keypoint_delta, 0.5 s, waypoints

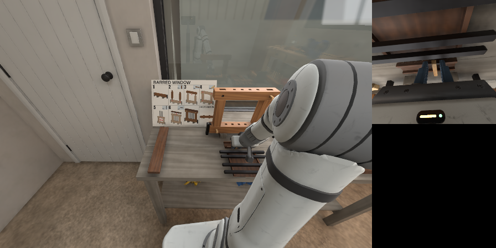R 273 526 473, 1 87 49, -100 0 3, 26. Base. Camera 1312, 0 62 79, 100 0 0

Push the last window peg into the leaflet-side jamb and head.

R500503500474500500526500499 B500500500
